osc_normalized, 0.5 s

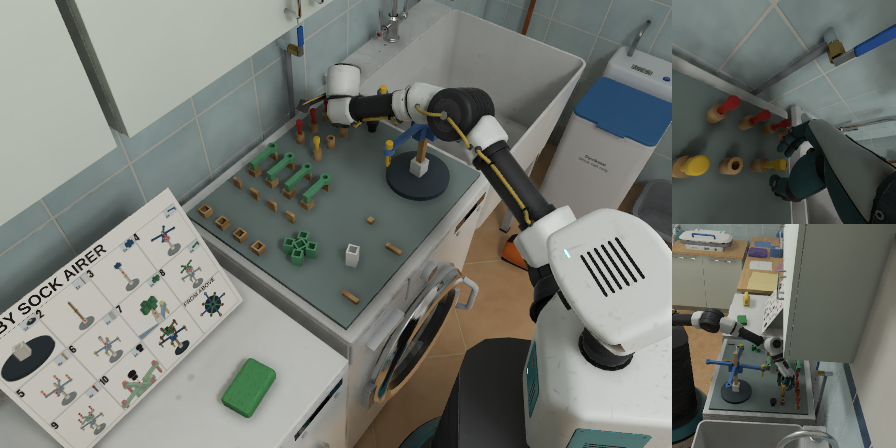R 504 -724 934, -26 -15 -95, 50 -87 0, 34, tips 15 23 125, 24 71 125, 7 72 125, -10 40 66, -21 39 60. Base. Camera 353 383 1901, 9 -61 -79, -99 -15 0

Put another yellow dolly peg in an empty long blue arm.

[0.000, 0.000, 0.000, 0.000, 0.000, 0.000, 0.67, 0.003, 0.067, 0.000, 0.000, -0.057, 0.000, 0.000, -0.059, 0.000, 0.000, 0.000, 0.000, 0.000, 0.000, 0.000, 0.000, 0.000, 0.000]
